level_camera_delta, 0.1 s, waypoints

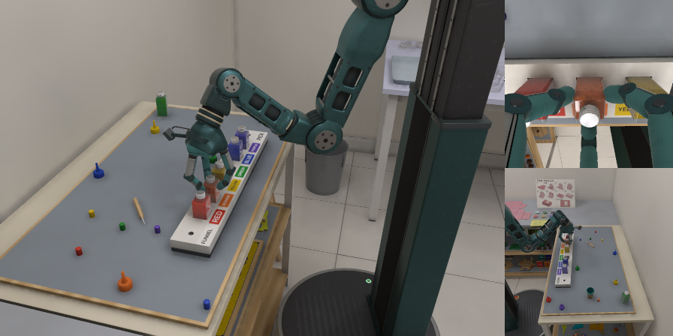R -104 617 904, 2 100 -1, 72 -1 69, 35, tips 0 -26 152, 23 14 152, -21 12 151. Base. Camera 706, 0 54 84, 100 1 0

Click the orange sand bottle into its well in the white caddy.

R496477501500500500502t500500500i501501500m499501500 B500500500
